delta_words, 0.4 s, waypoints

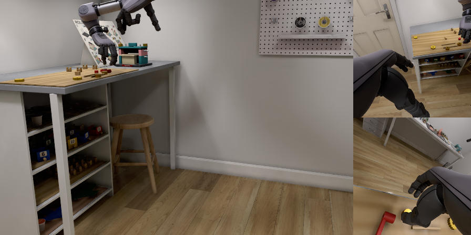R -319 135 1623, 0 100 0, 74 0 -67, 44, tips 15 18 125, 23 76 125, 5 76 125, -11 40 66, -27 38 59. L -119 -12 1160, 8 90 42, 99 -3 -12, 96, tips 15 10 124, 26 -104 125, 5 -104 126, -11 -40 66, -27 -38 59. Base. Camera 998, 0 24 97, 100 1 0

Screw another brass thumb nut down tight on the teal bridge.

R left 1 tipaway 0 close 1t500500500i500500500r500501499l500500500 L left 1 tipaway 0t500501500i500500501m500501500r500500500l500500500 B482502532
